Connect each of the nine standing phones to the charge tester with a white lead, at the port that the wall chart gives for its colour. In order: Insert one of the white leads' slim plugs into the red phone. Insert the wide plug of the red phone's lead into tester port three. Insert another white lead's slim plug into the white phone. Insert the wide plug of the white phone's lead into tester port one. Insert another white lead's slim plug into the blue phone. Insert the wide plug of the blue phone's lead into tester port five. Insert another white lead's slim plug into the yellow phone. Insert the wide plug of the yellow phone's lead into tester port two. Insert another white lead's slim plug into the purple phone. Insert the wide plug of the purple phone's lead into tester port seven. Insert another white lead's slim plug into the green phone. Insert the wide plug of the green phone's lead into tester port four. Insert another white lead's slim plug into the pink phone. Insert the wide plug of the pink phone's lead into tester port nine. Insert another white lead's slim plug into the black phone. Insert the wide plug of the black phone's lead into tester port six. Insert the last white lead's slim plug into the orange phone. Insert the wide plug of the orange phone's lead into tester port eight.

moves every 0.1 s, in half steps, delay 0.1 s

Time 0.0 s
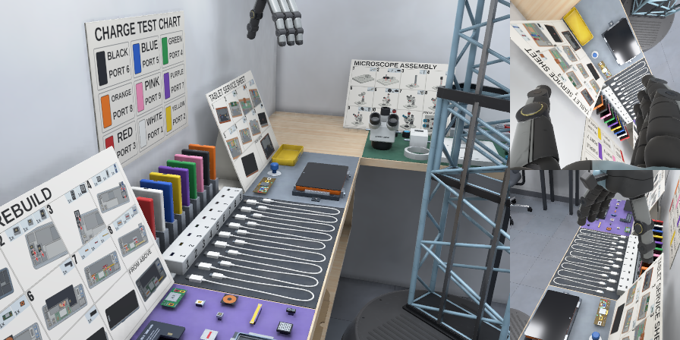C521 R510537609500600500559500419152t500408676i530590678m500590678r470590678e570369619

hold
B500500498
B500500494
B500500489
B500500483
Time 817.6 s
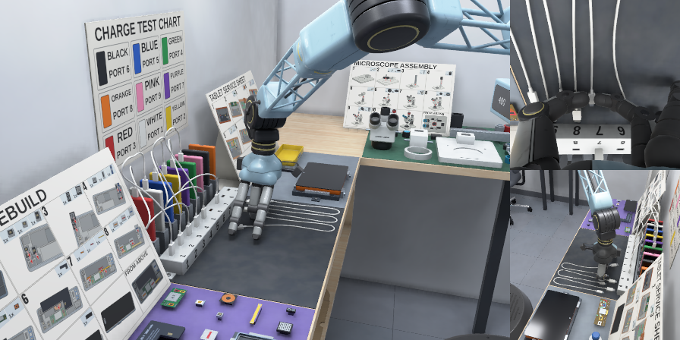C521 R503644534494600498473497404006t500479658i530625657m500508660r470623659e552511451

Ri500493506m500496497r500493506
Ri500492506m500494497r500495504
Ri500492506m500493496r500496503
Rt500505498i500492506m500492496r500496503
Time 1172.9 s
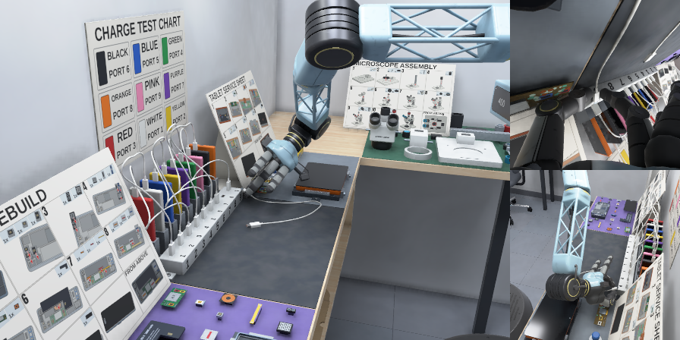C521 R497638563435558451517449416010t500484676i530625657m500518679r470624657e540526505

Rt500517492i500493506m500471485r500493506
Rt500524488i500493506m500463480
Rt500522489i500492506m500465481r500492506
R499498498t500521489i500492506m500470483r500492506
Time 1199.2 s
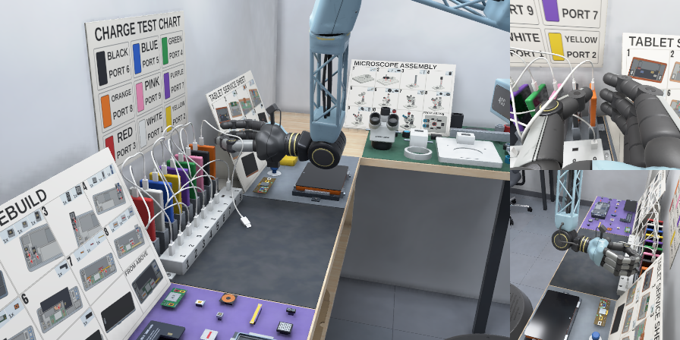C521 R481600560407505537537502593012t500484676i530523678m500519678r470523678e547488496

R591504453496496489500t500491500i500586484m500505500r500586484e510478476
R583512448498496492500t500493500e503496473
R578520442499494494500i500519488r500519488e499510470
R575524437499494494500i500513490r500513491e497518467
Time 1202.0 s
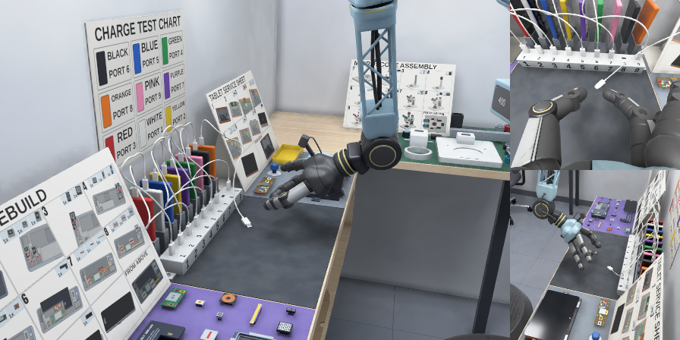C521 R513622515420556523527500596026t500474676i530624657m500524678r470623658e557471474

hold
R487506510499514498500t500502500m500498500
R475516516500526496500t500505500m500495500
R469520518502532495500
R470518519502532495500t500502500m500499500
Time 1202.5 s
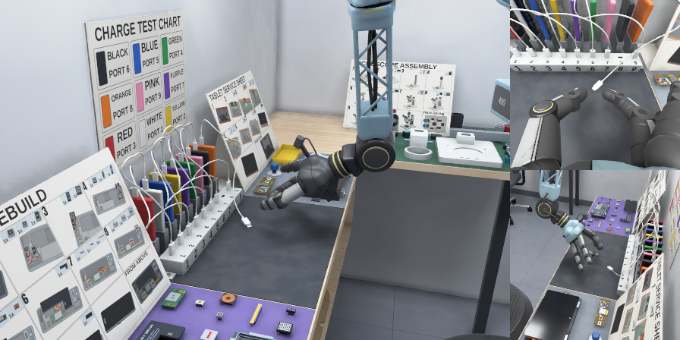C521 R511624517424557530536500593023t500475676i530624657m500522678r470623658e557472473

R470518519502534495500t500506498i500498502m500491497r500500499
R470518519502534495500t500501500i500501500m500499500r500501499e504514463
R470518517502534495500t500504499i500499501m500494499r500501499e505518460
R471518518499532494500t500509497i500496503m500488496r500499500e503522461
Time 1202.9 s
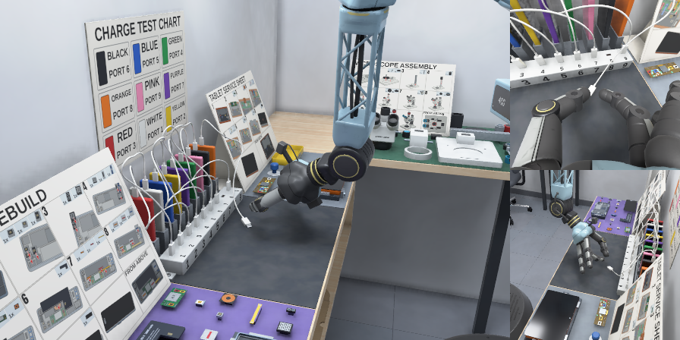C521 R504628522435559547557497582012t500480675i530624658m500516677r470621660e557474467

R471518521499532494500t500501500i500500499m500499500r500504497e502526462
R468518520502532495500t500498501i500504497m500504502r500505496e498530469
R467520519502534495500i500508493m500508503r500503497e491530492
R470518517502532495500i500505496r500504497e483524519
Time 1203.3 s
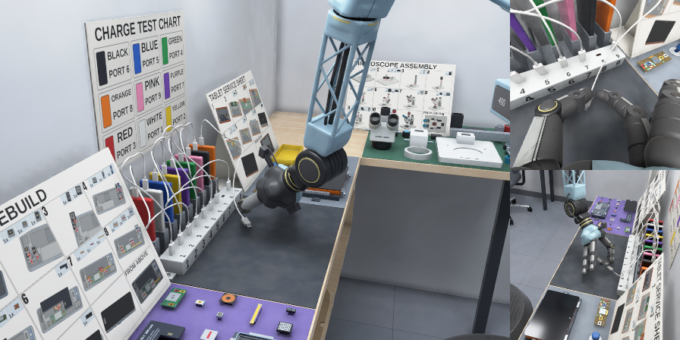C521 R498632527450562561574495567006t500483675i530620661m500513676r470621660e557479460

R484512512500520496500
hold
hold
R499498498
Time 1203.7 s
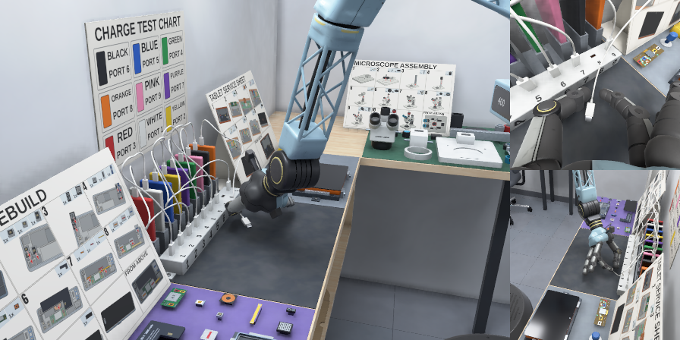C521 R495635529461563567584493555013t500481676i530624657m500517678r470624657e555483463

hold
hold
hold
R492514514
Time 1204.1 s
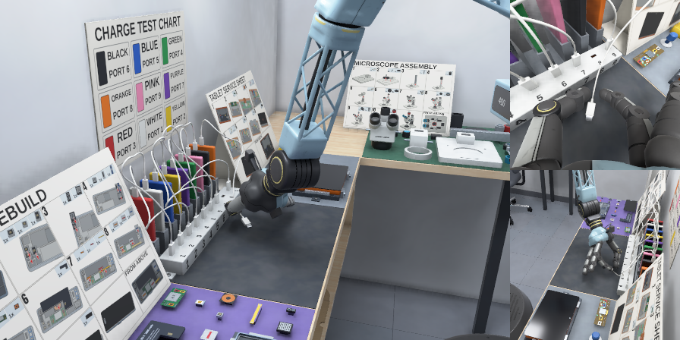C521 R494635529461563567583493555013t500481676i530624657m500517678r470624657e555482463

R484528525
R486526524
R493512513
R498502504
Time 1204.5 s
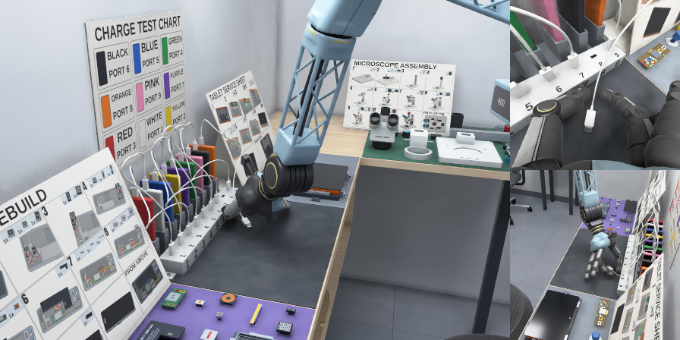C521 R492639533462563567584493554013t500480676i530624657m500517678r470624657e553487465

hold
hold
hold
Rt500501501m500491499
Rt500514499
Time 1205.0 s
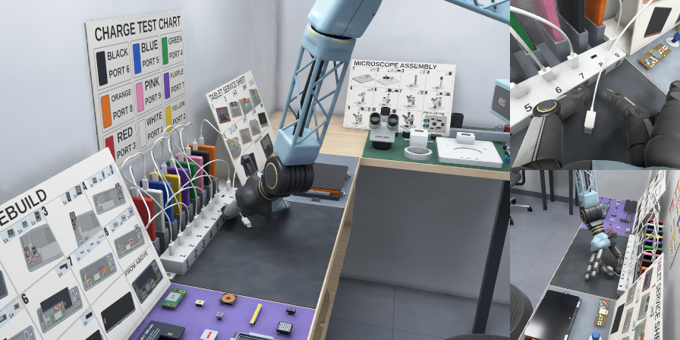C521 R492639533461563567583493555013t500481676i530624657m500517678r470624657e552487466

hold
Rt500512498
hold
hold
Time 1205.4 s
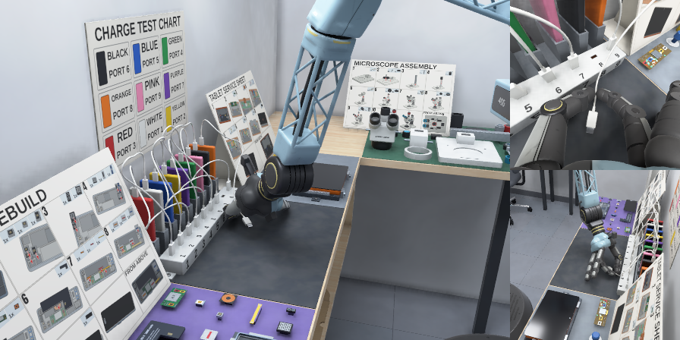C521 R492639533461563567583493555000t500489676i530624657m500512678r470624657e552487466

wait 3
R504480502502492503500
R507462505503486505500
R510452510502482508500
R512456516502480508500
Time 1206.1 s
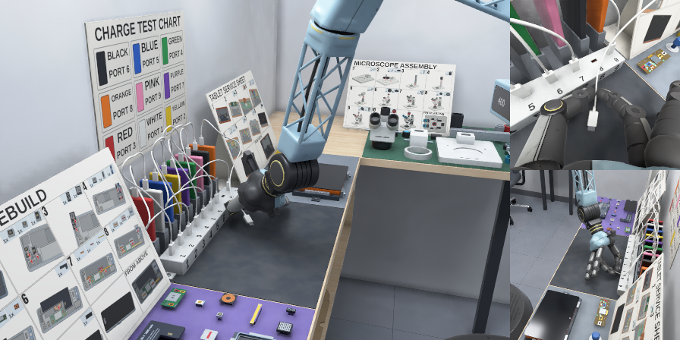C521 R492635534457561566581494559000t500489676i530624657m500512678r470624657e554484465

R510460522505476509500
R510462526506474510500
R509470532504472511500
R505480534504470511500
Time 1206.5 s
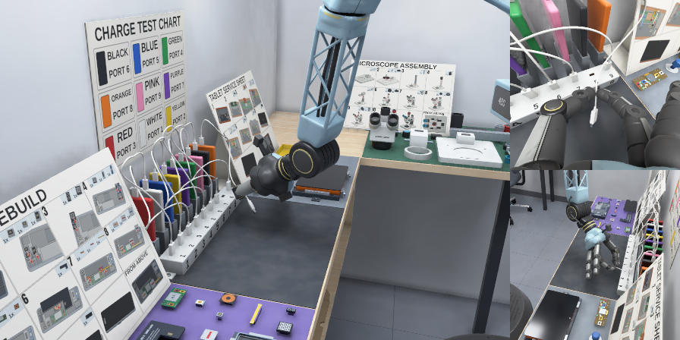C521 R494626538442556559570497572000t500489676i530624657m500512678r470624657e555477471

R505490534504470511500e483510555
R505496529504470511500e480522550
R504502523505468513500e477532550
R503506517504470511500e479538544
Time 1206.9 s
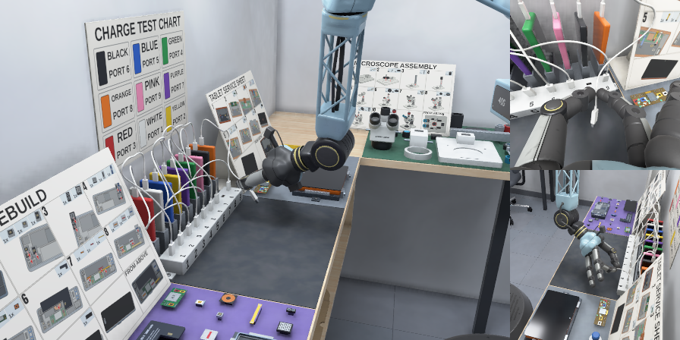C521 R495623544427549546553499585000t500489676i530624657m500512678r470624657e552477482

R503506510502482508500
hold
hold
hold
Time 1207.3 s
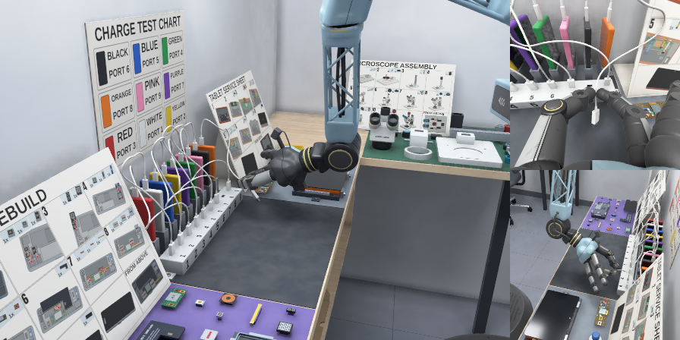C521 R495624546418544537541500591000t500489676i530624657m500512678r470624657e549482488

R499500503
hold
hold
R500500500
